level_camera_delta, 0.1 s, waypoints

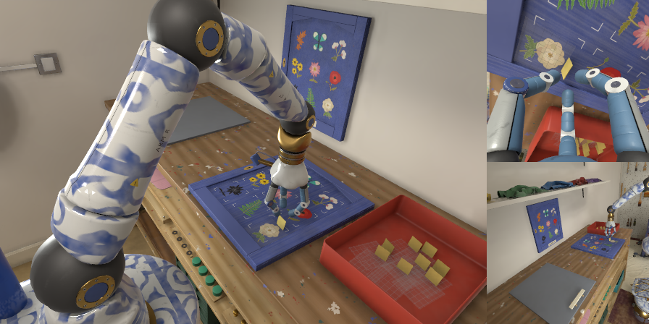R 120 516 608, 0 100 1, 87 0 49, 24, tips 0 -20 147, 17 10 147, -18 10 147. Base. Camera 593, 2 53 85, 100 -3 0

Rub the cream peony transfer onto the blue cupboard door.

R505532500500500500501t500500500i500500500m500500500 B499500500
